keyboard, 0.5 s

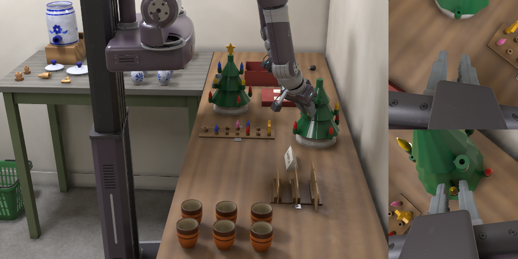R 347 677 1564, 43 80 42, 69 0 -72, 19. L 320 688 1798, 23 77 -60, -93 0 -36, 20. Base. Camera 805, -1 42 91, 100 3 0

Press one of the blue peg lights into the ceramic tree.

R> a6 r12 s5
